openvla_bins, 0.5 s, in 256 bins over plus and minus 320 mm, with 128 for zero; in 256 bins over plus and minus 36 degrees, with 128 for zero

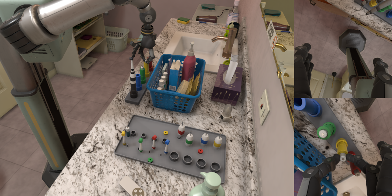R -5 -201 1091, -4 73 68, -65 -53 54, 9, tips 0 -14 144, 23 78 145, 0 13 146, -23 83 144. L -202 -464 1060, 0 77 64, 6 64 -77, 126, tips 0 76 145, 23 -74 147, 0 -74 147, -23 -74 147. Base. Camera 670, 0 -77 -64

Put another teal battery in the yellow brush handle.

128 128 127 128 128 128 28 128 125 129 128 129 128 128 132 129 128 127 129 128 128 128 128 128 128 255 128 128 128 128 128 128 128 128 128 128 128 128 128 128 128
